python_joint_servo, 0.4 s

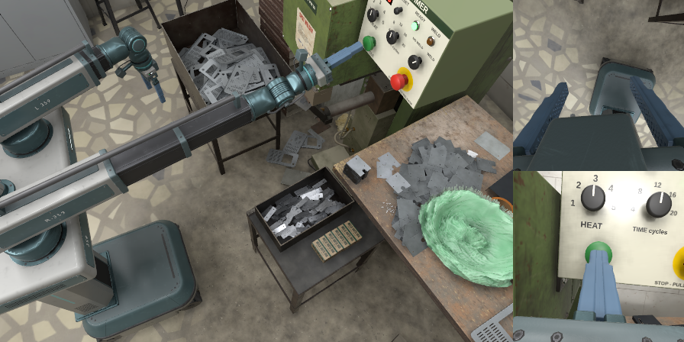R joints -8 159 169 20 17 159, 1002 -60 1327, 96 4 27, 4 -100 1, 0. L joints 20 9 9 0 -90 0, 445 313 1026, 1 0 -100, 34 -94 0, 80. Torso joints 775. Camera 494 -677 2008, 15 47 -87, 93 -37 -5
right.servo_j([-0.139, 0.159, 0.169, 0.347, 0.289, 2.771])
right.gripper.move(0.000)
left.servo_j([0.347, 0.009, 0.009, -0.001, -1.564, -0.005])
left.gripper.move(0.080)
torso.move(0.775)

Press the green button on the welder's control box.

right.servo_j([-0.135, 0.167, 0.177, 0.340, 0.286, 2.778])
